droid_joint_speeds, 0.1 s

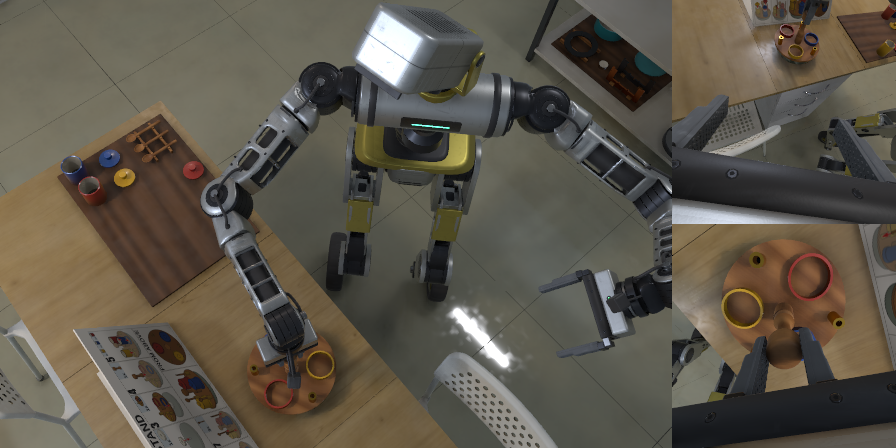R joints 67 37 -65 78 -111 95 5, 530 -236 161, 2 0 -100, 51 -86 1, 32. L joints 59 60 -31 93 -66 89 -43, 467 249 380, 16 -75 -65, -97 -24 4, 110. Torso joints 433. Base. Camera 864 -127 1511, -43 -3 -90, -10 99 2

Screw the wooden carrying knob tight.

[-0.11, -0.02, 0.18, 0.04, -0.12, 0.07, 2.02, 1.00, 0.00, 0.00, 0.00, 0.00, 0.00, 0.00, 0.01, 0.00, 0.000, 0.000, 0.000, 0.00]
